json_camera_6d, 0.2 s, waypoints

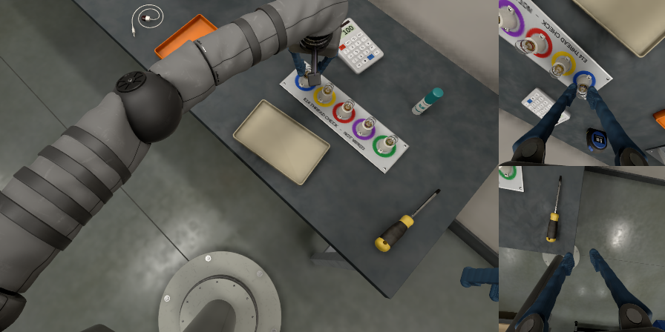R 393 197 515, 0 27 96, 90 42 -12, 34. L 149 -238 766, 12 13 98, -97 -19 15, 21. Camera 1531, 0 -28 -96
{"right": {"position": [0.393, 0.197, 0.515], "rotation": [0.441, -0.864, 0.242, 0.897, 0.424, -0.121], "gripper": 0.034}, "left": {"position": [0.149, -0.238, 0.766], "rotation": [-0.207, 0.973, -0.106, -0.971, -0.190, 0.148], "gripper": 0.021}}

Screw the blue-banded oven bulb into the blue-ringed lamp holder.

{"right": {"position": [0.393, 0.197, 0.515], "rotation": [0.441, -0.864, 0.242, 0.897, 0.424, -0.121], "gripper": 0.034}, "left": {"position": [0.150, -0.238, 0.766], "rotation": [-0.749, 0.663, 0.006, -0.651, -0.737, 0.181], "gripper": 0.018}}
